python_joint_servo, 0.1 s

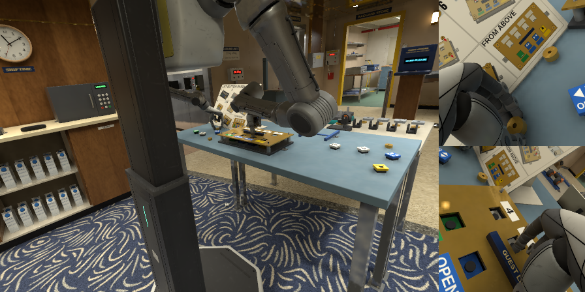R joints 19 23 -72 115 -3 -72 50, 418 30 901, -1 -1 -100, 83 55 -1, 46, tips 12 8 134, 17 91 135, 7 48 68, -11 47 60. L joints 4 61 -41 106 41 -31 13, 496 388 866, 0 0 -100, -87 50 0, 17, tips 16 -32 134, 26 -65 135, 7 -65 135, -11 -46 60. Torso joints 918. Base. Camera -352 -622 1196, 61 72 -33, 74 -66 -9
right.servo_j([0.332, 0.407, -1.252, 2.003, -0.044, -1.253, 0.871])
right.gripper.move(0.046)
right.move_thumb(0.012, 0.008, 0.134)
right.move_index(0.017, 0.091, 0.135)
right.move_middle(0.007, 0.048, 0.068)
right.move_ring(-0.011, 0.047, 0.060)
left.servo_j([0.066, 1.072, -0.717, 1.847, 0.714, -0.546, 0.223])
left.gripper.move(0.017)
left.move_thumb(0.016, -0.032, 0.134)
left.move_index(0.026, -0.065, 0.135)
left.move_middle(0.007, -0.065, 0.135)
left.move_ring(-0.011, -0.046, 0.060)
torso.move(0.918)
base.move(0.000, 0.000, 0.000)

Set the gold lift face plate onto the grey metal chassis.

right.servo_j([0.330, 0.409, -1.253, 2.002, -0.049, -1.247, 0.872])
right.gripper.move(0.052)
right.move_thumb(0.011, 0.003, 0.134)
right.move_index(0.016, 0.097, 0.135)
right.move_middle(0.007, 0.048, 0.070)
right.move_ring(-0.011, 0.046, 0.062)
left.gripper.move(0.003)
left.move_thumb(0.010, -0.051, 0.128)
left.move_index(0.024, -0.055, 0.131)
left.move_middle(0.007, -0.059, 0.132)
